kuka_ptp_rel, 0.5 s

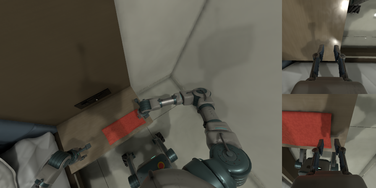R joints 79 39 -82 112 58 -79 67, 460 -111 428, -2 11 -99, 9 -99 -12, 33. L joints 100 74 -102 122 70 -69 -38, 434 344 477, -1 0 -100, -100 0 1, 30. Torso joints 48. Base. Camera 336 -27 1284, 31 -18 -93, -51 -86 0

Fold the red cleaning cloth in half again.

R: PTP_REL {A1 -1.91, A2 -0.32, A3 0.23, A4 -2.15, A5 -1.55, A6 1.85, A7 2.21}
L: PTP_REL {A1 0.18, A2 0.77, A3 0.29, A4 -0.39, A5 0.64, A6 -0.05, A7 -1.33}
